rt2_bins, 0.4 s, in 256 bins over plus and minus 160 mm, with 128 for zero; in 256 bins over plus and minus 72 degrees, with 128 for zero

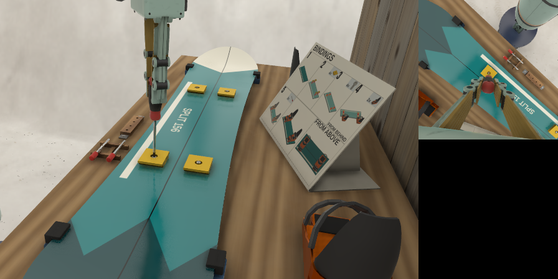R 25 -620 184, -1 0 -100, 85 53 -1, 31. Base. Camera -765 -834 483, 88 10 -46, 14 -99 7

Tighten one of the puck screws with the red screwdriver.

0 128 127 131 128 129 134 221 128 128 128
